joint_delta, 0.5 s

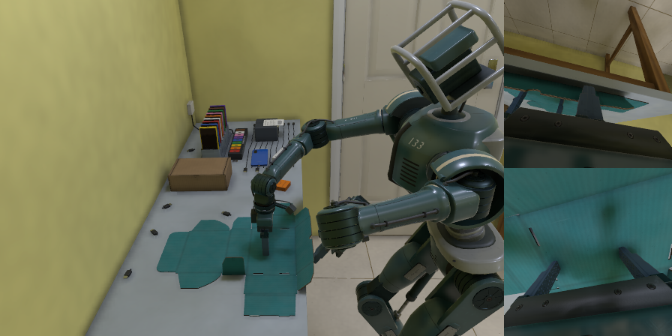R joints 77 15 -93 71 79 -80 59, 521 -48 15, 1 0 -100, 2 100 0, 110. L joints 91 22 -123 130 36 -82 123, 373 74 39, 58 0 -82, 0 100 0, 0. Torso joints 372. Base. Camera 446 1042 874, 8 -88 -48, -100 -6 -7

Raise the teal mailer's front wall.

R486497492489494514489501 L544534565301797671210500 T501 B500500500
